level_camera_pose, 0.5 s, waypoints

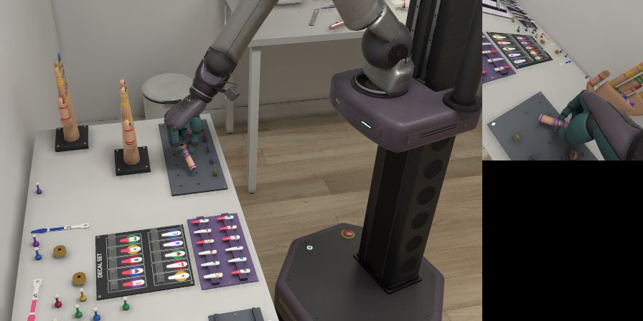R -127 807 1161, 2 100 -4, -86 -1 -51, 3, tips 15 33 125, 16 58 126, 7 44 67, -10 42 60, -22 41 54. Base. Camera 1629, 1 58 81, 100 -1 0
R468702540502600496414499449003t500500500i500500500m500500500r500500500l500500500 B500500500

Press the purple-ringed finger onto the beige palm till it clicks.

R469699540470591528432500426000t501507498i501494498
